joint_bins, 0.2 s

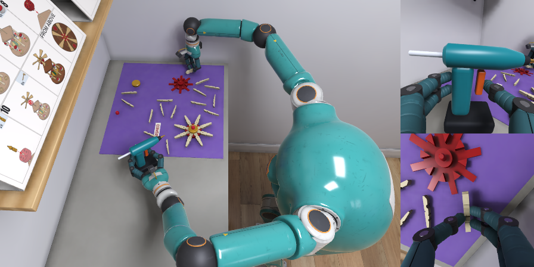R joints 99 86 -75 65 -80 87 -133, 559 -529 34, 1 -1 -100, 71 -71 1, 5, tips 0 -11 145, 12 11 147, -12 11 146. L joints 132 60 -130 110 -54 -43 -109, 630 28 115, 67 -74 -8, -74 -67 -1, 46, tips 0 33 146, 12 -31 147, -12 -31 147. Torso joints 387. Base. Camera 311 537 1067, 11 -56 -82, -98 -19 -1

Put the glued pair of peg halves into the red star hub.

124 132 130 130 129 126 101 0 128 128 128 128 128 128 128 128 128 128 128 128 128 128 128 128 64 128 128 128 128 128 128 128 128 128 128 128 128 128
